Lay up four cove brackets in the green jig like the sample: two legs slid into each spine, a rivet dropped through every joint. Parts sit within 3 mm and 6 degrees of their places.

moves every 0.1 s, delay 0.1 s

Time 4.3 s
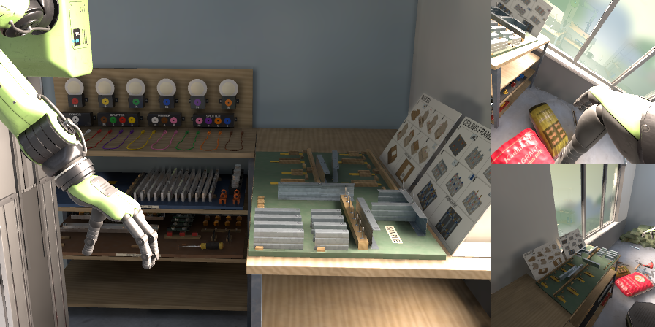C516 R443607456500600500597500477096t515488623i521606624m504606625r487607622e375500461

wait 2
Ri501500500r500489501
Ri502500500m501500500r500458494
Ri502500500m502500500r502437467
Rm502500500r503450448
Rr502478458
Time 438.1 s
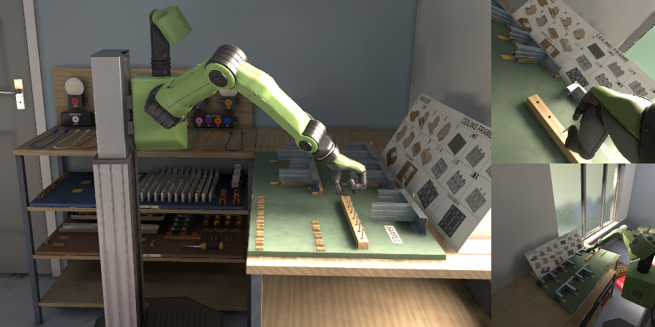C516 R572634602513599496596488525004t517533606i518561608m506543574r490540566e486544595

R500519500500509500500
R500514501500507500500
R500507500
R500502500
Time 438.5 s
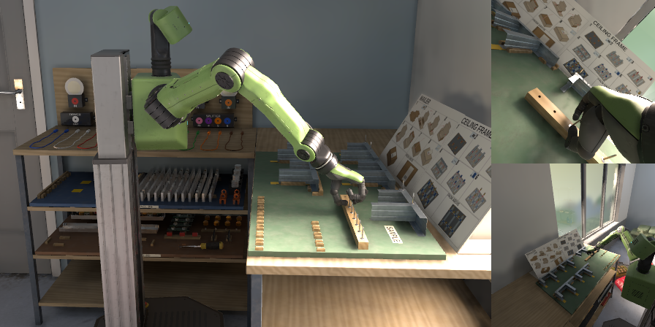C516 R572642602513599495599488512004t517533606i518561608m506543574r490540566e490546597

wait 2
Rt500504500i500495500
hold
Ri501494500
Rt500502500i501494499
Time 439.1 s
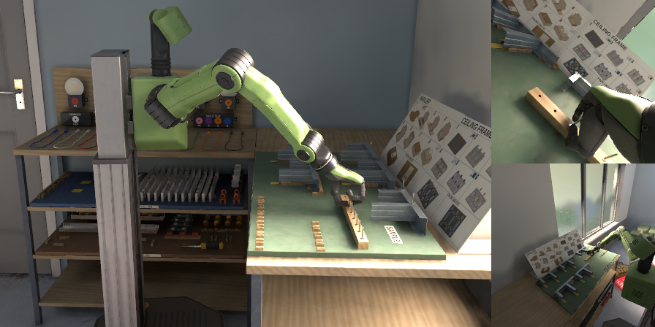C516 R572642602513599495599488512000t517536606i518558608m506543574r490540566e490546597

Ri501494499
Rt500502500
Rt500498499i500499499
Rt500500498i500498498m500500498r500500498
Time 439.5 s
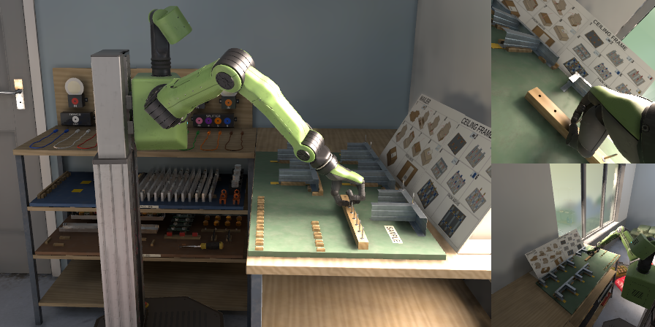C516 R572642602513599495599488512000t517538607i519552608m506543574r490540566e490546597

Rt501501498m500500497r500500497
Rt501503499m500500497
Ri500498500m500500497r500500497
Rm500500497r500500497
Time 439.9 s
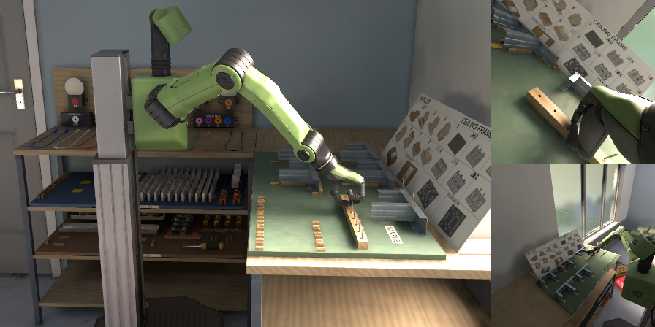C516 R572642602513599495599488512000t518537605i519551607m506543572r490540563e490546597

Rm500500497
Ri500497499r500501498
Rt500503499m500501498
R500497500500499500500
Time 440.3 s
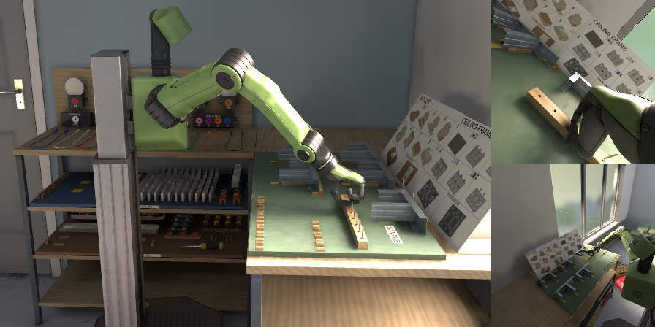C516 R572642602513599495599488512000t518538606i519551608m506543568r490540560e490546597

R500492500500497500500
R500485500500494500500
R500480500500491500500
R504478492500492500500
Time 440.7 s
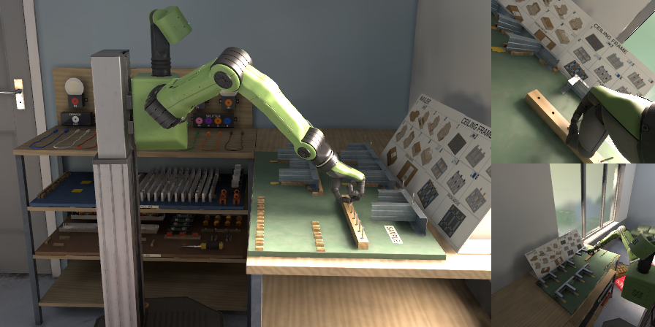C516 R572639602513599495598488517000t517538606i519551608m506544567r490541559e488545596

R510481478500498500500
R515485467500504500500
R516489462500507500500
R514491466500508500500
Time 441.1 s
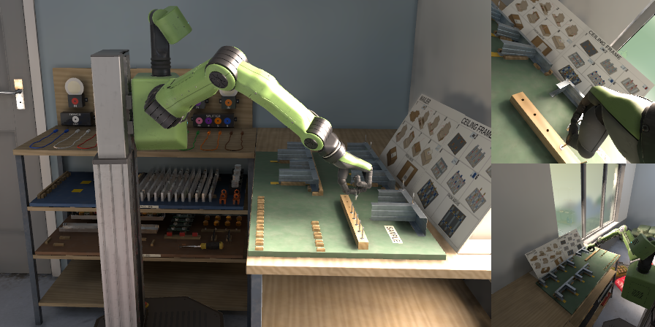C516 R576631594513599496597488521000t517538606i519551608m506544567r490541559e486545594

R510493475500506500500
R506495485499504500500
hold
hold
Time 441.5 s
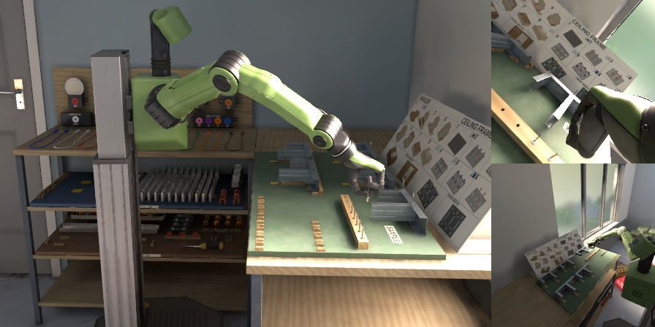C516 R580628583513599495598488513000t517538606i519551608m506544567r490541559e488548595

hold
hold
B500500507
Ri501497497m500500499 B500500519
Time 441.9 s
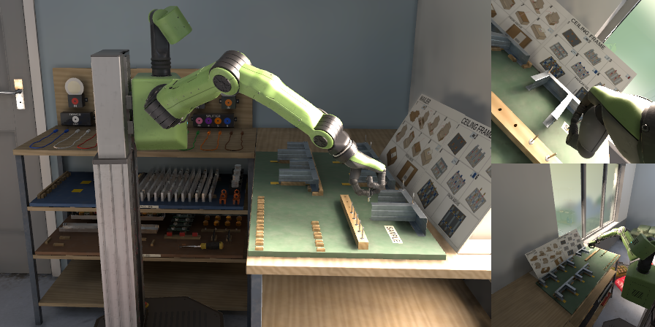C516 R580628582513599495599488512000t517538606i519551608m506544567r490541559e489548595

B500500533
R501500502 B500500546
B500500557
R500500502t500502500i500497499 B500500565
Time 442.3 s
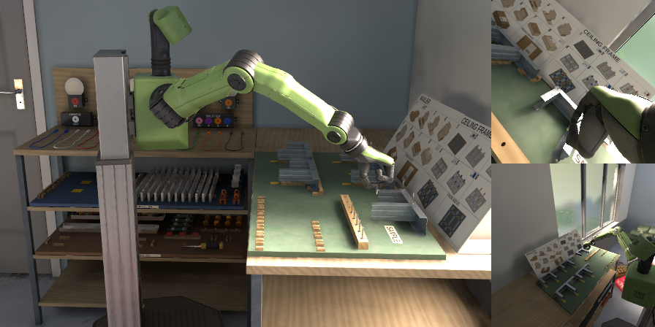C516 R592628601514599496597488523000t517538606i520551607m506544566r490541559e497548602

R500499502i500498499m500500501 B500500571
B500500574
R500499501m500500502r500500501 B500500575
B500500573
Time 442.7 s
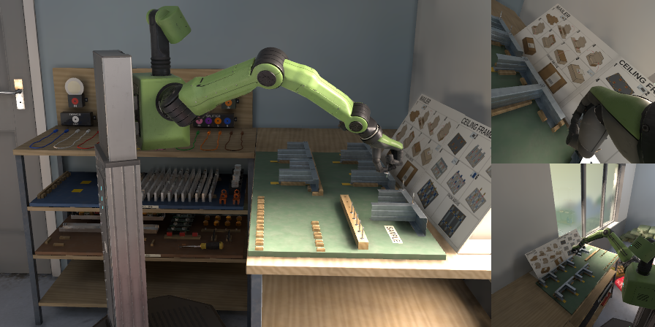C516 R608628641514599499590488543000t517538606i519551608m506544567r490541559e515547621

B500500570
B500500563
B500500554
R499500499 B500500543
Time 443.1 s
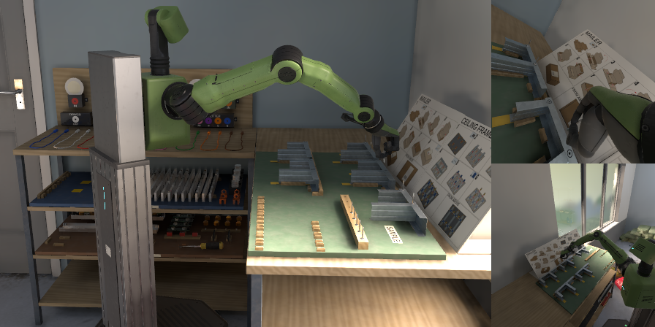C516 R615628680514599502579488560000t517538606i519551608m506544568r490541560e529548643

B500500531
R500500498 B500500517
R500499497
R499499498501500500500
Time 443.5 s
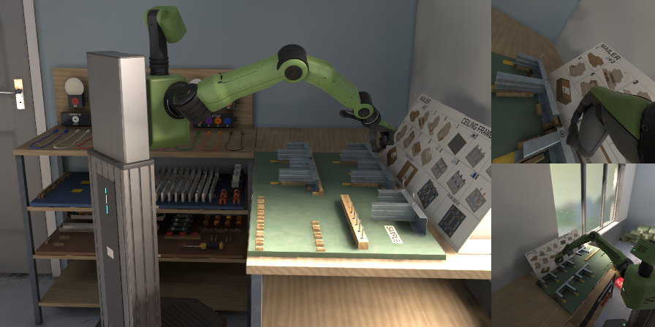C516 R616628696514599503574488566000t517538606i519551608m507544568r490541560e533548654

R499499499
hold
hold
hold
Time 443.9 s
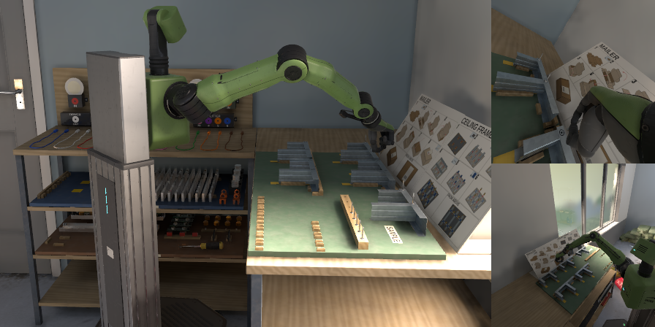C516 R616628695514599503574487566000t517538606i519551608m507544568r490541560e533548653

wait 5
Rt501503499
R500500501
Ri501497499r500500499
Rm500500499
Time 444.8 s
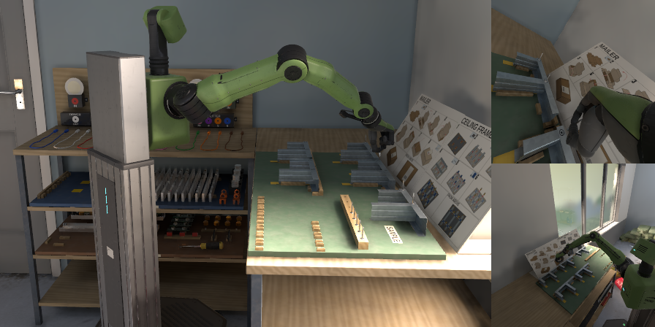C516 R616628695514599503574488566000t517538606i519551608m507544568r490541560e533548653

hold
Rt501503498i500497498
hold
R498503501501501499500
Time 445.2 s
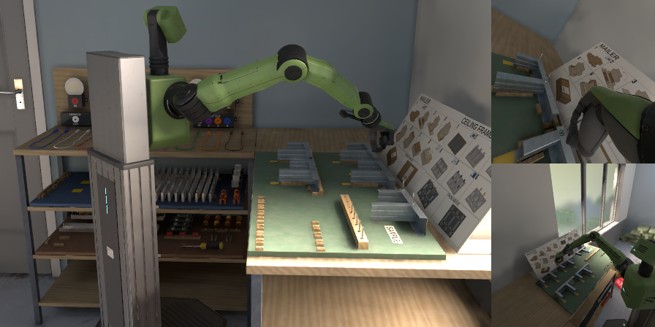C516 R616628695514599503574488566000t518538607i520551608m507544567r490541559e533548653

R497506502501502498500
R498507501501503498500
R500507500500503499500
R500505500
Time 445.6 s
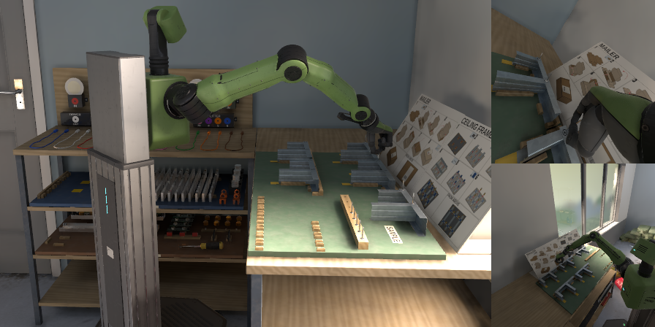C516 R615630696516599504576485564000t518538606i519551608m507544567r490541559e533548653

hold
hold
hold
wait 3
R500500500499499500500
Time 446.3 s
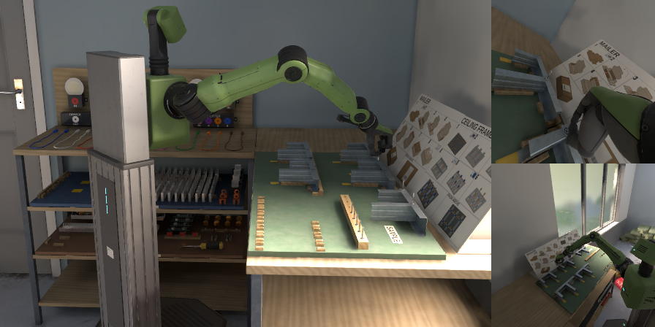C516 R615631696516599503577485563000t518538606i519551608m507544567r490541559e533548653

R500500500498497500500
R500500500
hold
hold
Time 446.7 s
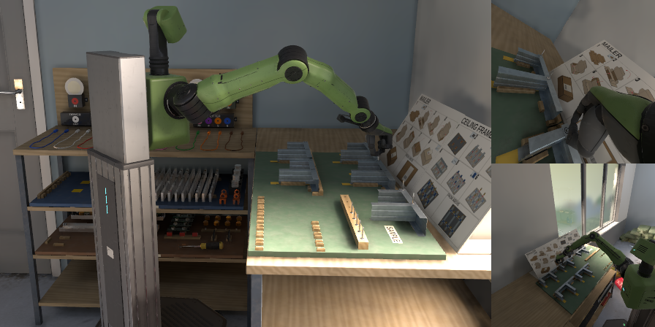C516 R615631695516599502575487565000t518538606i519551608m507544567r490541559e534548654

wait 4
R500500500500500501500
hold
hold
R500500500499499500500
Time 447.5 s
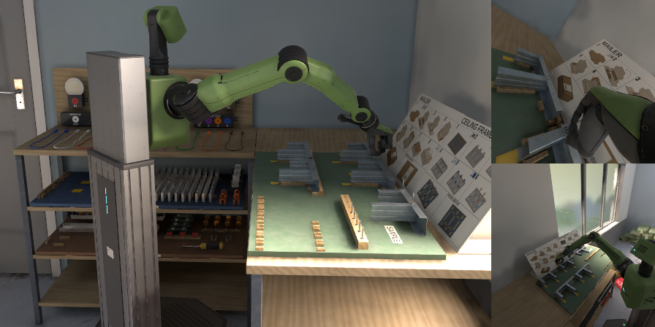C516 R615631695515599502575487565000t518538606i519551608m507544567r490541559e534548654

hold
R500501501
R500503501500501501500
R500504500
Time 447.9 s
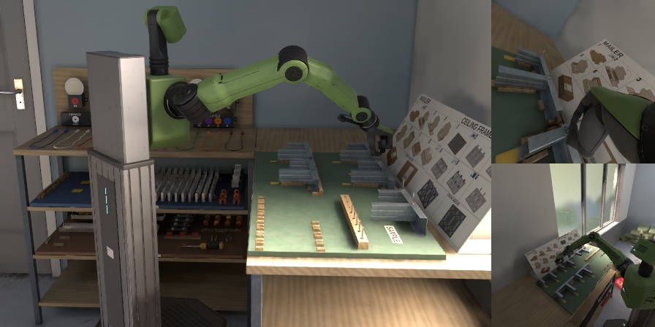C516 R615631696515599501575488565000t518538606i519551608m507544567r490541559e534549654

R500503500500501500500
hold
hold
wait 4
R500503500500501500500
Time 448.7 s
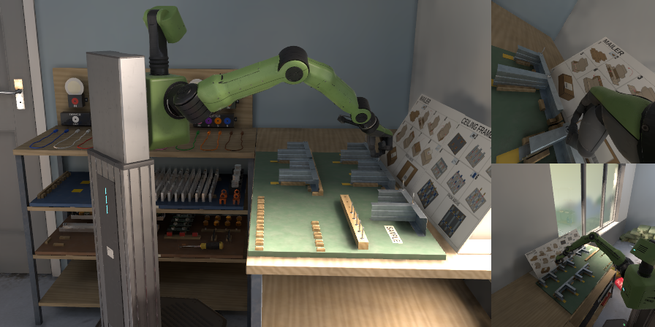C516 R615632695515599501576488564000t518538606i519551608m507544567r490541559e534549655

R500506500500502500500
R500505500
hold
Rt500503499i501496498m500500499
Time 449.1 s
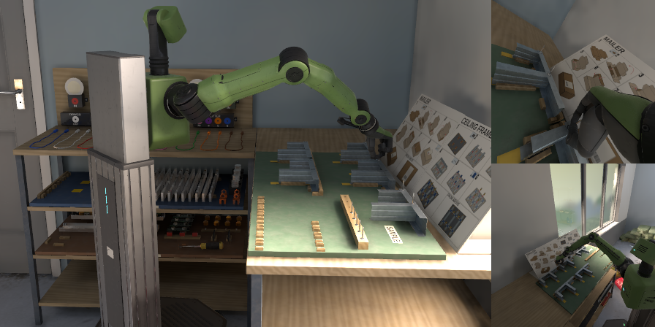C516 R615634695515599500577488563000t518538606i519551608m507544567r490541559e535550655

hold
Rt500502499i501497498
Rt500501499i500499499m500500501
Rt500499500i499501500m500500501
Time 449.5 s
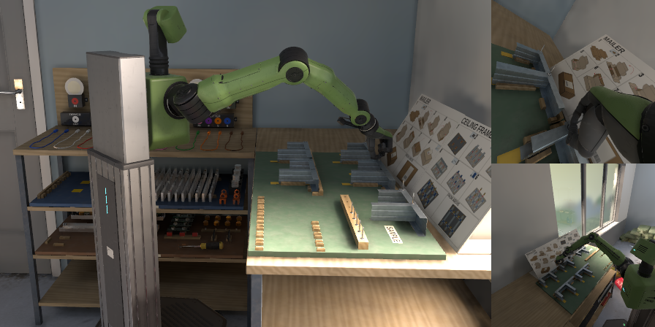C516 R615634695515599500577488563000t518538606i520551608m507544566r490541559e535550655

Rt500498500i499503500
Rt500496500i499504500
Rt500495500i499505500
Ri499508500m500500502r500499503
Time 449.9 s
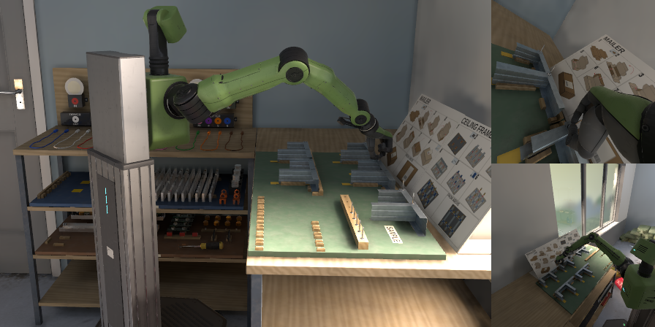C516 R615634695515599500577488563000t517535606i519554608m507544567r490541559e535550655

Rt500499500m500501503r500499505
Rm500501504r500499505
Ri500501500m500500502
Rm500500502r500500502
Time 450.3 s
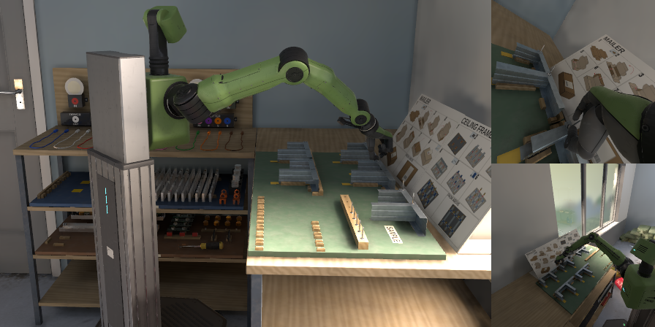C516 R615634695515599500577488563005t517533606i518561608m507545570r490540564e535550655

Rm500500502
R500499500
R500494500500498500500
R500487500500496500500m500499501
R500478501500493500500
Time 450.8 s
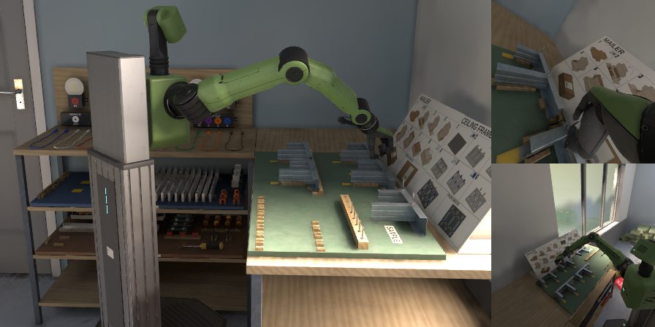C516 R615633695515599501576488564005t517533606i518561608m507545572r490540566e534549655

R497475501500491500500m500499501
R485490504501491500500m499500501
R472511507501491501500
R472520507501494501500m500500501
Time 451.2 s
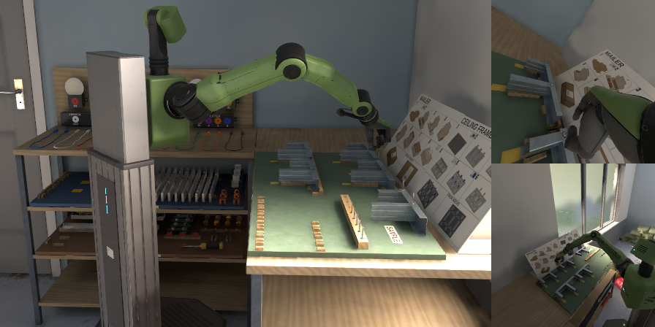C516 R611627697514599503567488573005t517533606i518561608m506544574r490540566e532546652

R479517505501497501500
R488509503
hold
hold
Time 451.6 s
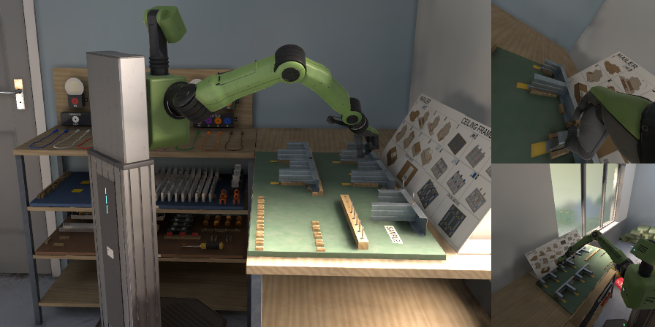C516 R604633699513599505564488576005t517533606i518561608m506543574r490540566e531547647

R500500500500500500500
hold
B500500493
B500500481
B500500467
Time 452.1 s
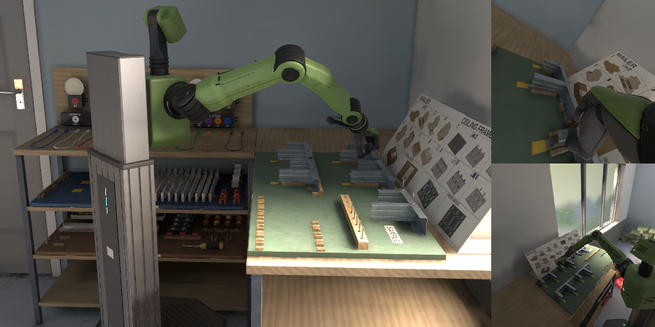C516 R604633698513599505564488576005t517533606i518561608m506543574r490540566e531547647

R500500498 B500500454
B500500443
B500500435
R499499499 B500500429
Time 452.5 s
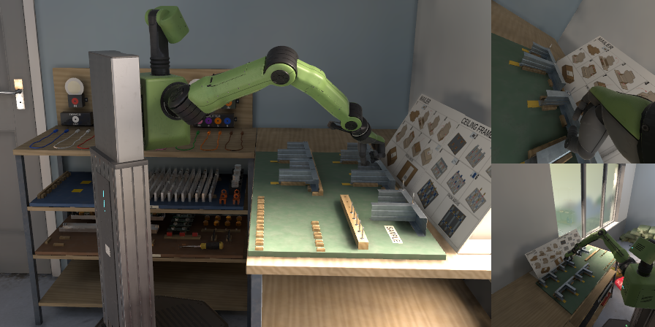C516 R602633669514599503575488565005t517533606i518561608m506543574r490540566e524547632

B500500426
R500500499 B500500425
R500500500 B500500426
B500500430
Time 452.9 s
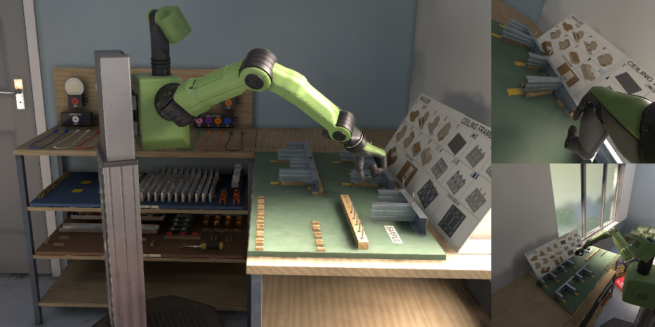C516 R591633628514599500588488547005t517533606i518561608m506543574r490540566e507548610

B500500436
B500500446
B500500456
R501500502 B500500469
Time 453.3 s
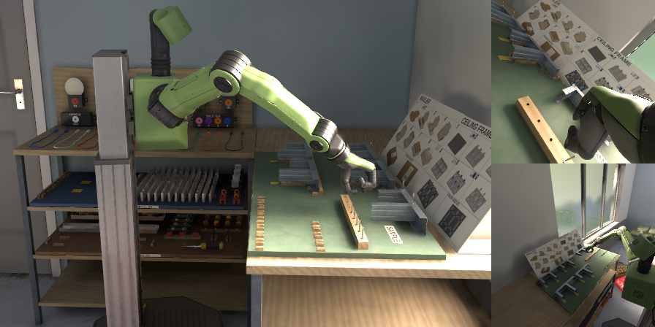C516 R576633598514599498595488530005t517533606i518561608m506543574r490540566e489548594

B500500482
R501500502
R501500502
hold
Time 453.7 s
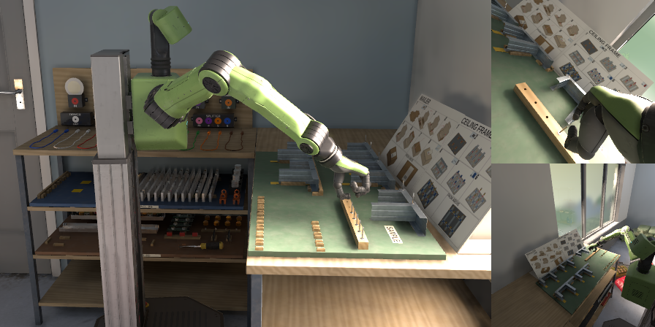C516 R571633591514599497596488525005t517533606i518561608m506543574r490540566e482547590

hold
hold
hold
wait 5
R500505500500502500500
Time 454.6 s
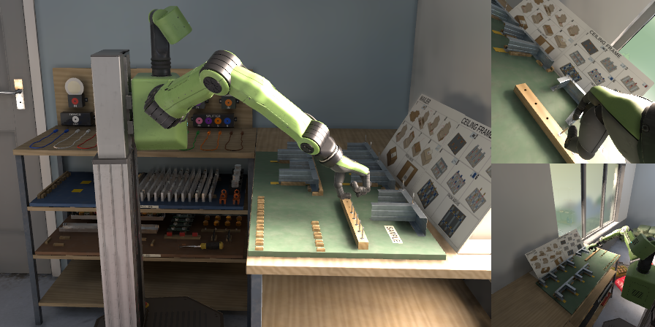C516 R572633591513599497596488526005t517533606i518561608m506543574r490540566e483547591

R500511500500505500500
R500516500500507500500
R500519500500509500500
R500517501500508500500
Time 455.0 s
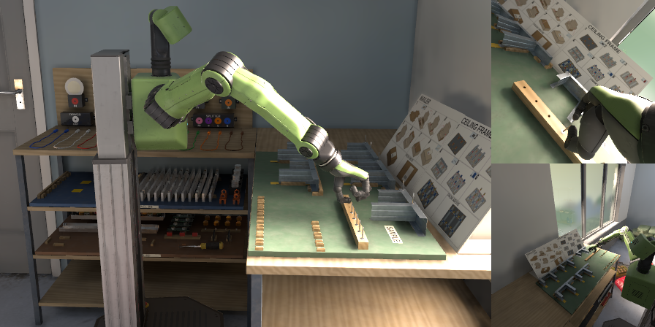C516 R572636591513599496597488521005t517533606i518561608m506543574r490540566e484548591

R500513501500506500500
R500507500500504499500
hold
R500500500500500500500
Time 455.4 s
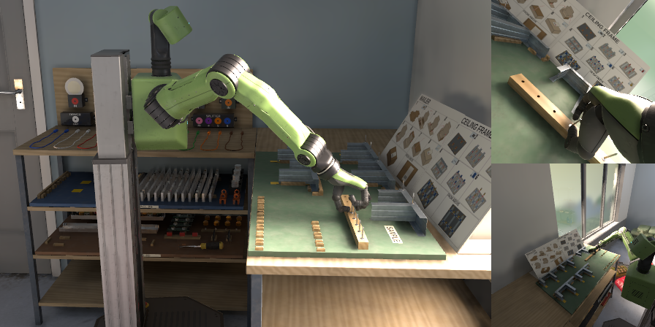C516 R572643591513599494599488510005t517533606i518561608m506543574r490540566e487550592

hold
hold
R500499500t500504500i500496500
Rt500505500i500495500
Ri501495500
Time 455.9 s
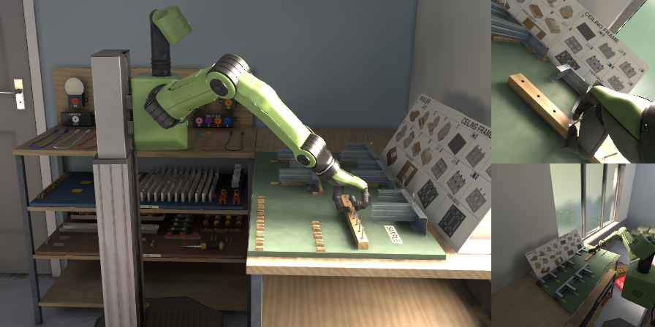C516 R572642591513599494599488510002t517535606i518560608m506543574r490540566e487550592

Ri501495500
Ri501495500
Rt500501500i500495499
Rt500502500
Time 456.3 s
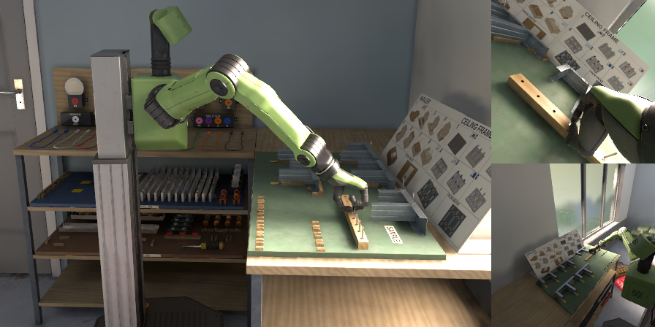C516 R572642591513599494599488510000t517538606i519554608m506543574r490540566e487550592

Rt500500499
Rt501502498i501497498m500500497r500500498
Rr500500497
Rt501503499i501497499m500500497
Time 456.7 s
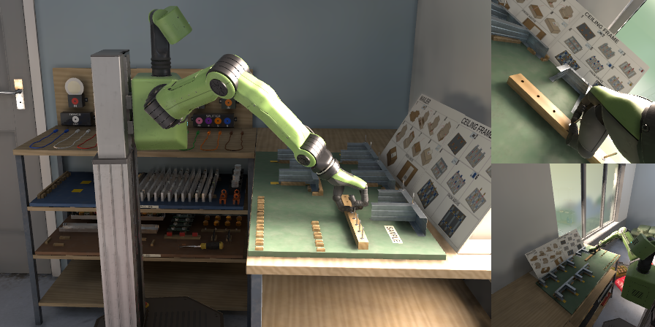C516 R572642591513599494599488510000t517537606i519552608m507543574r490540565e487550592

Rt500503499i500497499m500500497r500500497
Rm500500497r500500497
Rm500500497
Rm500500497r500501498
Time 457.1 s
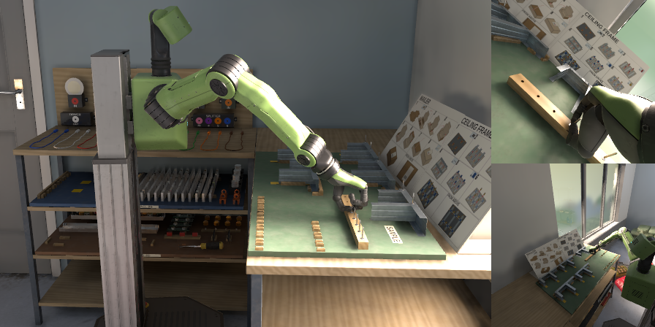C516 R572642591513599494599488510000t518538606i519552608m507544569r490540561e487550592

R500499500500499500500
R500493500500497500500
R500486500500493500500
R500477501500488500500
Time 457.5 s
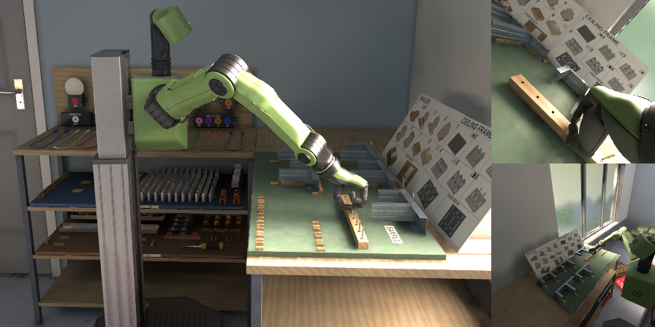C516 R572640591513599495598488513000t517538606i519552608m507544567r490541559e486549592

R501470497500487500500
R504474478500494500500
R507483460500502500500
R506491458500506500500
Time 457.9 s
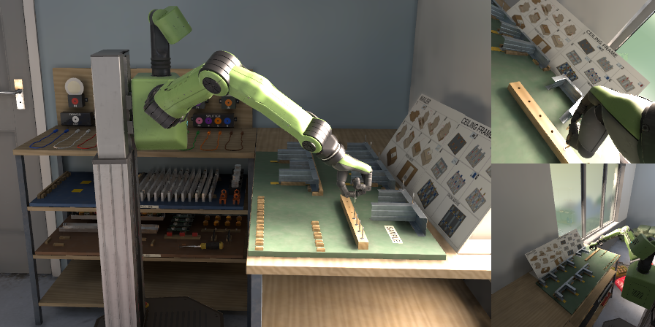C516 R573630585514599496596488525000t517538606i519552608m507544567r490541559e482548590

R504496467500507500500
R502498482
hold
hold
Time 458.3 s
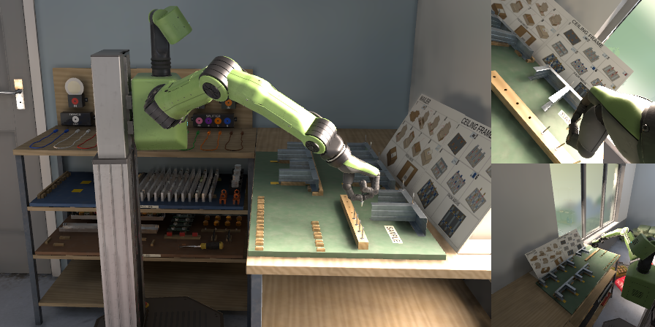C516 R574628573513599496598488518000t517538606i519552608m507544567r490541559e482551589

hold
B500500503
B500500513
B500500529
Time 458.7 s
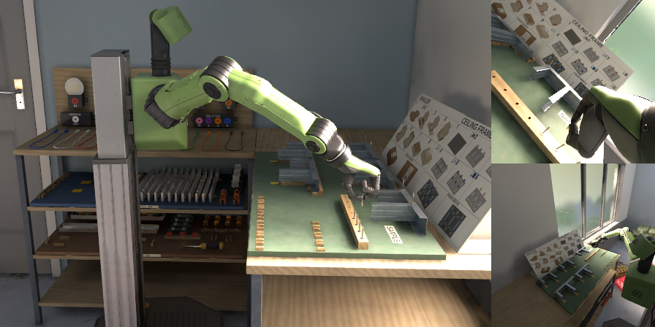C516 R575628574513599495598488518000t517538606i519552608m507544567r490541559e483551589

R502500502 B500500544
R502500503 B500500556
B500500564
B500500570
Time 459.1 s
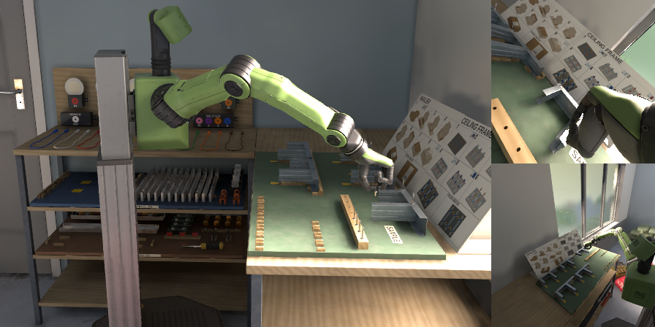C516 R588628593514599497595488529000t517538606i519552608m507544567r490541559e495551598

R500499501 B500500573
B500500573
B500500569
B500500561
